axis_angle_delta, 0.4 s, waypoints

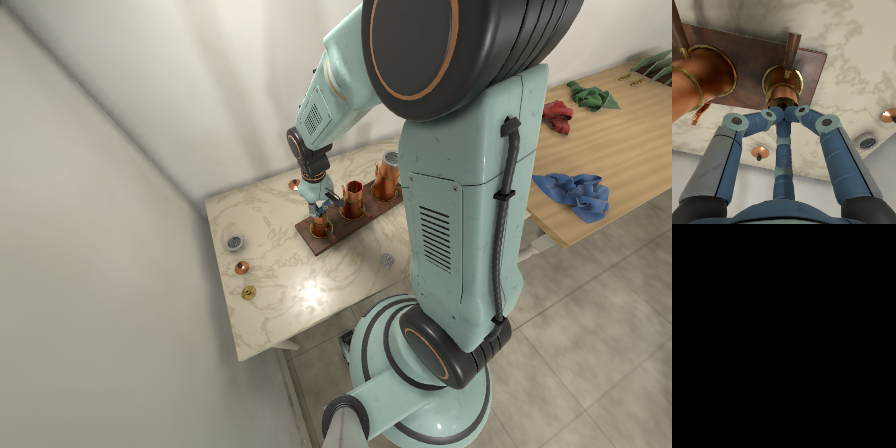R 404 67 138, -1 0 -100, 16 99 0, 2, tips 0 -9 146, 8 4 147, -8 4 147. Base. Camera 30 181 701, 47 -22 -86, -42 -91 0

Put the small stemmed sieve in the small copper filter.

position: 0.0 0.0 -0.6; rotation: 0.10 -0.99 -0.04 0.1; gripper: 0.0; thumb: 0.0 0.4 -0.2; index: -0.8 -0.4 -0.4; middle: 0.9 -0.3 -0.4
base: 0.0 0.0 0.0
